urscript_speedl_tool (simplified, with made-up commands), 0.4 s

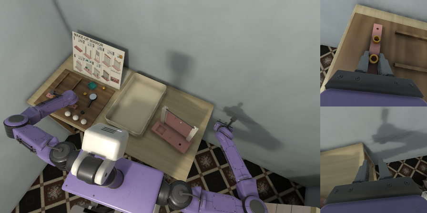R 435 1010 395, 32 71 63, 89 1 -46, 30. L -656 1127 595, -65 71 28, 40 0 92, 29. Base. Camera 1935, 4 89 45, 100 -4 0

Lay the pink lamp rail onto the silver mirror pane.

right: speedl(in_tool([0.000, 0.000, 0.000, 0.00, 0.00, 0.00]), a=5)
right: rq_move(175)
left: speedl(in_tool([0.037, 0.011, -0.054, 0.00, -0.03, 0.06]), a=5)
left: rq_move(255)
set_base([0.000, 0.000, 0.000])
